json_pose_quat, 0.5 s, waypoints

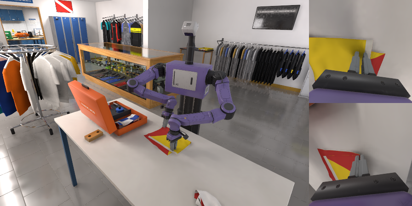R 290 -70 27, 30 -8 -95, -92 25 -31, 3. L 492 101 15, 0 0 -100, 93 -37 0, 12. Base. Camera 1385 456 776, -79 -45 -41, -51 86 2
{"right": {"position": [0.290, -0.070, 0.027], "rotation": [0.094, -0.601, 0.784, -0.124], "gripper": 0.003}, "left": {"position": [0.492, 0.101, 0.015], "rotation": [0.000, -0.828, -0.561, -0.002], "gripper": 0.012}, "base": [0.000, 0.000, 0.000]}

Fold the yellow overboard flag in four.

{"right": {"position": [0.291, -0.070, 0.027]}, "left": {"position": [0.500, 0.093, 0.012], "rotation": [0.000, -0.837, -0.547, -0.002], "gripper": 0.013}}
